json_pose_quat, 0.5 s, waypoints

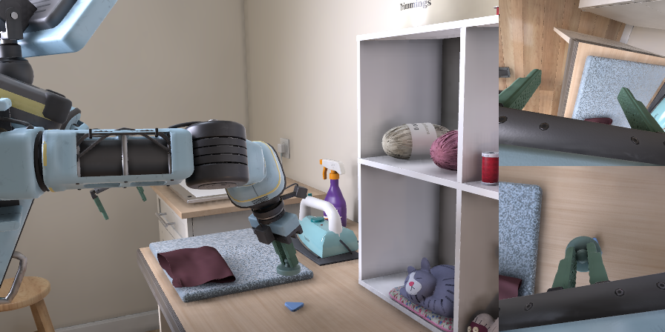R 627 -24 108, 37 13 -92, 33 -94 0, 16. L 342 513 148, 34 1 -94, 94 -1 34, 110. Camera 161 -1067 523, 34 92 -17, 94 -35 -4
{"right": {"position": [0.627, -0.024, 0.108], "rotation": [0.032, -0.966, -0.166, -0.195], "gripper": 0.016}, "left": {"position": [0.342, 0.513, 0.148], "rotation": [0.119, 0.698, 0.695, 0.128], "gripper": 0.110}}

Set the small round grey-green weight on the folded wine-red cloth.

{"right": {"position": [0.485, 0.104, 0.108], "rotation": [0.085, -0.893, -0.404, -0.180], "gripper": 0.000}}
